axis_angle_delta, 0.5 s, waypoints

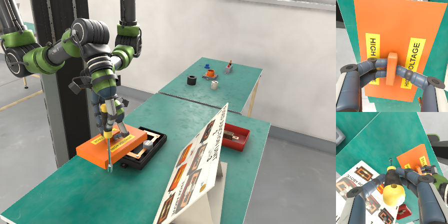R 522 -11 285, 0 0 -100, -100 -9 0, 21, tips 0 -20 144, 12 16 146, -12 20 146. L 386 49 120, -1 -1 -100, 88 47 -1, 10, tips 0 13 128, 12 -14 130, -12 -14 130. Base. Camera 1154 -188 685, -75 44 -49, 48 87 6

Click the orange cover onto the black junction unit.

right position: 0.0 0.0 0.0; gripper: 0.7; thumb: 0.0 2.7 -1.1; index: 0.0 -2.1 -0.9; middle: 0.0 -2.5 -1.1
left position: -4.4 12.1 -1.5; rotation: 0.04 0.08 1.00 7.2; gripper: 0.0; thumb: 0.0 -1.6 -1.1; index: 0.0 1.4 -0.8; middle: 0.0 1.4 -0.7
base: 0.0 0.0 0.0
